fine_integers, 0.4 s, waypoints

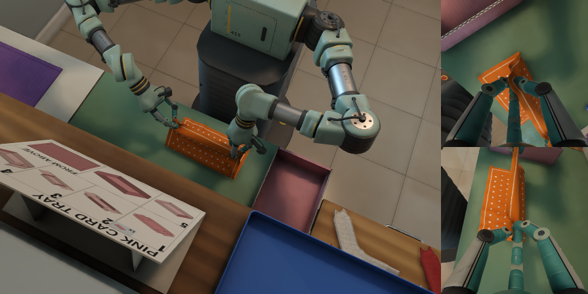R 440 -103 92, 14 71 -69, 93 -33 -16, 0, tips 0 -6 146, 11 0 148, 4 4 143. L 440 123 94, 27 0 -96, 96 2 27, 0, tips 0 9 149, 5 -3 148, -5 -4 149. Base. Camera 876 246 1191, -36 -15 -92, -44 90 3
44033,-10318,9159,-20607,-13453,-7330,0,0,-588,14643,1099,14,14797,444,442,14254,43958,12292,9428,20533,20969,2850,0,0,904,14853,469,-326,14760,-540,-398,14894,0,0,0

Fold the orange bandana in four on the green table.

40368,-10198,5629,-20511,-13835,-8188,3532,0,1910,12939,-2501,-1455,11875,2474,-1409,12058,40470,12407,5892,19998,20419,3814,4236,0,-2065,12863,-2745,1603,11741,3033,1756,11607,2,2,4
